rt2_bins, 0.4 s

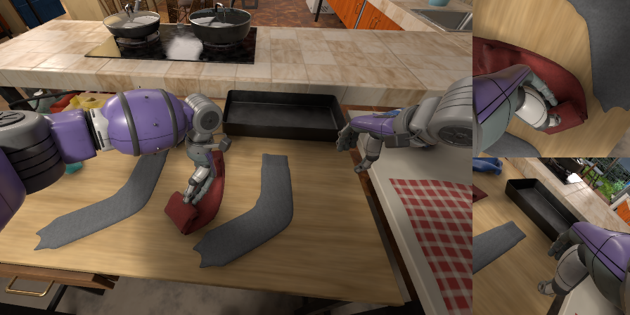R 479 -259 952, 0 0 -100, 98 19 0, 50, tips 15 15 124, 21 79 125, 4 80 125, -13 80 122. L 436 115 840, -67 46 -58, -48 33 81, 16, tips 15 -31 125, 21 -62 126, 4 -62 126, -13 -63 121. Base. Head 0 49. Camera 167 0 1304, 66 0 -75, 0 -100 0

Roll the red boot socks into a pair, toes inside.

0 128 128 128 128 128 128 123 128 128 128 128 128 128 128 128 128 128 128 128 131 125 129 124 124 126 211 128 128 128 128 128 128 128 128 128 128 128 128 128 128 128 128 128
